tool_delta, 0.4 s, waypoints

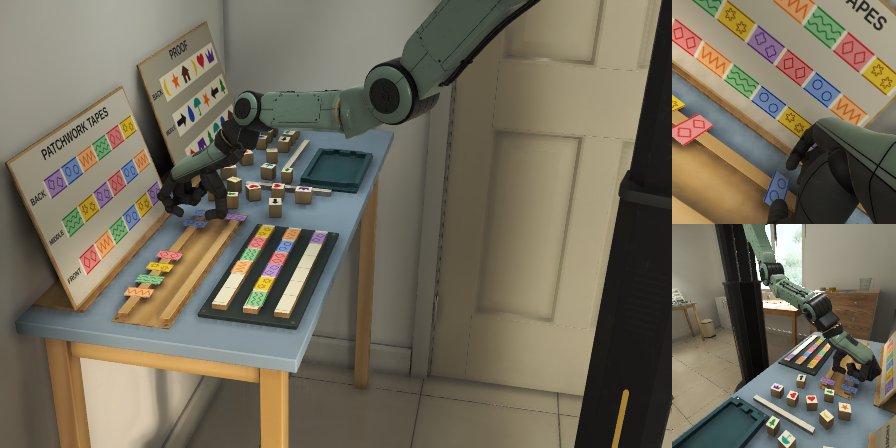R -264 743 1559, -1 100 0, -98 -1 20, 26, tips 22 25 129, 23 88 131, 8 52 89, -13 49 80. Base. Camera 1565, 1 43 90, 100 -3 0

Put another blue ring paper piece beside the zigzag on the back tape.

R501501516500500500501t500500500i500500500m500500499r500500500 B500500500
